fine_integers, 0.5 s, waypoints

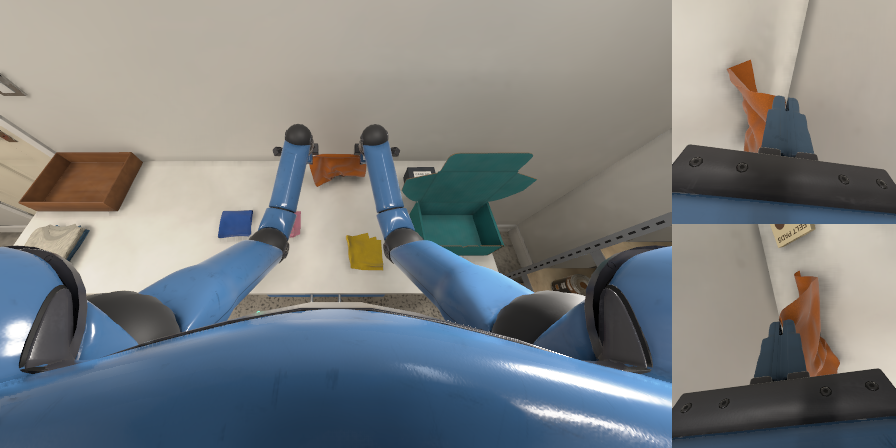R 721 -108 192, 52 1 -85, -85 0 -52, 2. L 721 106 193, 52 0 -85, 85 0 52, 2. Base. Head 0 63. Camera 94 0 842, 46 0 -89, 0 -100 0
72105,-10790,19213,-19052,19073,-5314,197,72112,10586,19316,19100,19092,5417,195,0,0,0,-1,10979

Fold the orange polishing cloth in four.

67095,-10817,14726,-19374,19460,-4852,140,67071,10811,14783,19396,19442,5008,220,1,5,-2,3,10980
